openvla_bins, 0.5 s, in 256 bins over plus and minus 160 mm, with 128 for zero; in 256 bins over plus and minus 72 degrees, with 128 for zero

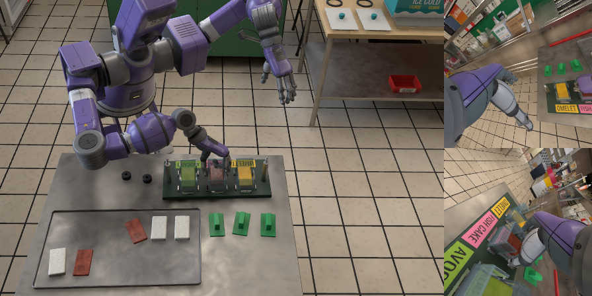R -17 81 1542, 0 92 40, 100 -2 5, 34, tips 15 13 124, 15 80 126, 6 43 74, -10 41 65. L 162 -180 1456, -3 71 70, -50 -62 61, 96, tips 15 12 123, 21 -106 124, 4 -106 125, -13 -107 122. Base. Camera 2019, 3 -71 -70

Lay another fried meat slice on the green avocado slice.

128 116 116 128 128 128 91 128 128 128 128 128 128 128 128 128 128 128 128 128 128 128 128 128 128 255 128 128 128 128 128 128 128 128 128 128 128 128 128 128 128
